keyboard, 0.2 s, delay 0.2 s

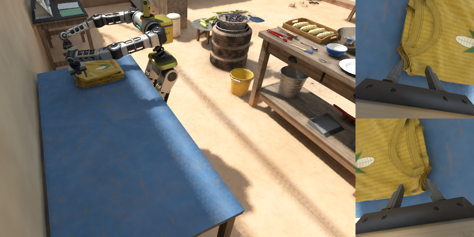R -790 911 1722, 27 93 -26, -89 14 -44, 56. L -688 911 1520, -4 93 38, 88 -14 45, 56. Base. Camera 1795, 0 65 76, 100 0 0

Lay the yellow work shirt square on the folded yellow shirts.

R> a7 r2 s4 k2 j3 z7 L> a8 r3 s3 k1 j3 z7
